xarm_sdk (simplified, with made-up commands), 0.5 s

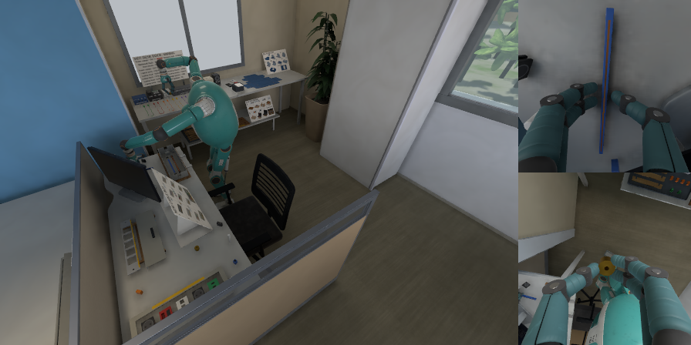R 279 -397 1100, 0 -1 -100, -86 -50 1, 14, tips 0 -15 145, 12 17 146, -12 15 146. L 600 209 767, 1 -4 -100, -7 100 -4, 19, tips 0 18 145, 12 -18 146, -12 -18 147. Base. Camera 72 1680 1815, -21 -72 -66, -95 30 -3
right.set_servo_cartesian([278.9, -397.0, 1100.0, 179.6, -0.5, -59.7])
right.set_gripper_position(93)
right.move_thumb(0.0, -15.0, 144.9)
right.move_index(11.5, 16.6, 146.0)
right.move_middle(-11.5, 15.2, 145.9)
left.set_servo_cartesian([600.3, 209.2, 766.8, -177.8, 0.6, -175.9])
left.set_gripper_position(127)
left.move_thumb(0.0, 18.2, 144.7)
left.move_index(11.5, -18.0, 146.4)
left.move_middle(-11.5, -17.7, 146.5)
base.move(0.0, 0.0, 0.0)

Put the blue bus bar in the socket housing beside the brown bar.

right.set_servo_cartesian([279.3, -396.6, 1100.4, 179.6, -0.5, -59.7])
right.set_gripper_position(0)
right.move_thumb(0.0, -4.0, 140.2)
right.move_index(11.5, 7.2, 142.8)
right.move_middle(-11.5, 6.4, 142.9)
left.set_servo_cartesian([599.3, 209.1, 762.8, -177.7, 0.4, -175.9])
left.set_gripper_position(65)
left.move_thumb(0.0, 13.7, 145.2)
left.move_index(11.5, -13.0, 146.4)
left.move_middle(-11.5, -12.7, 146.5)
base.move(-0.3, 0.1, 0.0)
